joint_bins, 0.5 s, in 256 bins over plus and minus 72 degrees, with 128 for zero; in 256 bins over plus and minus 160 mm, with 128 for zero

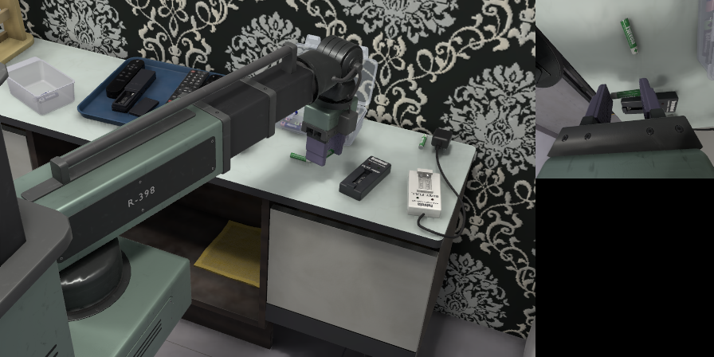R joints 19 85 82 0 -95 -94, 570 -179 57, -8 3 -100, 96 -25 -9, 44. Torso joints 269. Camera -529 -518 869, 73 30 -61, 40 -92 3

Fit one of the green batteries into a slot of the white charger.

143 155 155 122 126 80 106 128
